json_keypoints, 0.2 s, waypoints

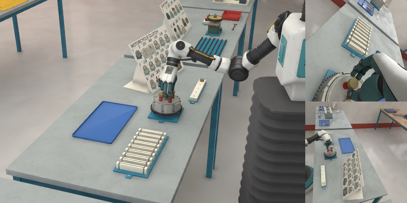R 500 -291 127, 1 -1 -100, 35 94 -1, 26, tips 15 26 125, 24 67 126, 6 67 126, -10 40 64, -21 39 58. Base. Camera 482 1543 1054, 5 -88 -47, -100 -6 1
{"arm": {"points": [499.6, -288.8, 247.4, 492.4, -312.0, 127.7, 508.2, -269.2, 127.2], "thumb": [14.8, 26.2, 124.5], "index": [23.9, 67.0, 125.7], "middle": [6.4, 66.6, 125.7], "ring": [-9.6, 40.3, 64.2], "little": [-21.2, 39.2, 58.3]}, "base": [0.0, 0.0, 0.000]}

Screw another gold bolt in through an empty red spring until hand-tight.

{"arm": {"points": [499.9, -289.9, 248.4, 500.4, -313.1, 128.5, 499.1, -267.8, 128.3], "thumb": [14.7, 26.8, 124.4], "index": [23.9, 67.0, 125.8], "ring": [-9.7, 40.5, 63.9], "little": [-20.9, 39.2, 58.3]}, "base": [-0.1, 0.0, 0.000]}
